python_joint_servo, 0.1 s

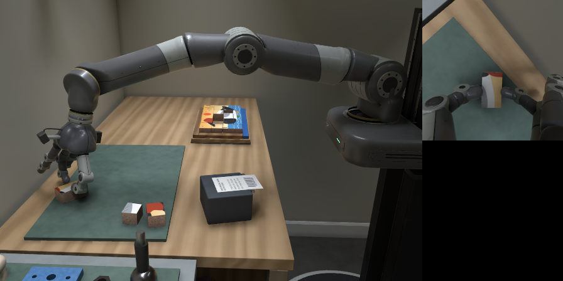R joints -12 72 -7 35 -4 71 28, 874 177 42, 21 16 -97, 73 -69 5, 33, tips 0 -31 158, 30 116 165, 0 25 160, -30 116 165. Torso joints 765. Base. Camera 457 1046 527, 5 -93 -37, -100 -5 0
arm.servo_j([-0.210, 1.253, -0.119, 0.612, -0.078, 1.236, 0.490])
arm.gripper.move(0.033)
arm.move_thumb(0.000, -0.031, 0.158)
arm.move_index(0.030, 0.116, 0.165)
arm.move_middle(0.000, 0.025, 0.160)
arm.move_ring(-0.030, 0.116, 0.165)
torso.move(0.765)
base.move(0.000, 0.000, 0.000)

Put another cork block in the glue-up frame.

arm.servo_j([-0.211, 1.247, -0.120, 0.612, -0.080, 1.243, 0.488])
arm.gripper.move(0.018)
arm.move_thumb(0.000, -0.029, 0.157)
arm.move_index(0.030, 0.118, 0.162)
arm.move_middle(0.000, 0.023, 0.159)
arm.move_ring(-0.030, 0.118, 0.162)
